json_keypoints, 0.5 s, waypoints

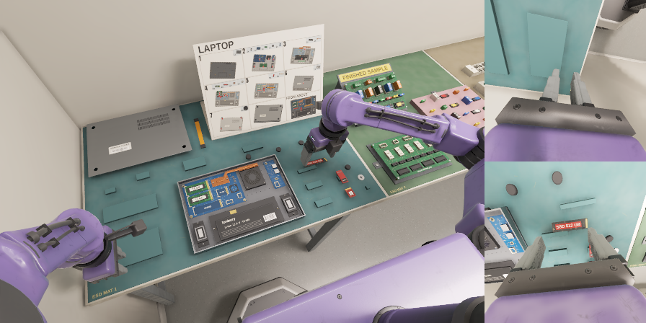R 461 -204 58, 0 1 -100, 2 -100 -1, 83. L 329 390 73, 0 0 -100, -100 0 0, 25. Base. Camera 123 174 712, 50 -19 -84, -33 -95 2
{"right": {"points": [461.0, -205.0, 178.1, 460.5, -152.7, 58.4, 462.3, -255.8, 57.8]}, "left": {"points": [328.8, 389.4, 193.2, 306.6, 390.0, 73.1, 351.4, 389.8, 73.2]}, "base": [0.0, 0.0, 0.000]}

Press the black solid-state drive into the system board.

{"right": {"points": [461.7, -215.6, 156.5, 463.3, -164.3, 36.4, 460.4, -267.4, 36.6]}, "left": {"points": [329.0, 389.9, 192.8, 306.8, 390.5, 72.8, 351.6, 390.3, 72.9]}}
